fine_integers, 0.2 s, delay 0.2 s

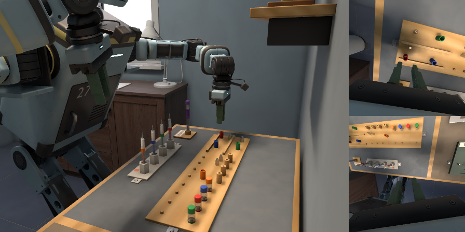R 357 -278 283, 0 25 -97, 24 -94 -24, 26. L 491 248 81, -1 0 -100, 0 -100 0, 26. Base. Camera 742 -757 414, -39 87 -30, 92 40 -2
35719,-27818,28267,-28735,-3523,-455,2607,49078,24843,8064,31376,-55,-96,2603,0,0,0

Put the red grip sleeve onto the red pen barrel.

35729,-27834,28248,-28736,-3525,-452,2607,49436,25390,5889,31394,-30,-18,2603,1,-1,0
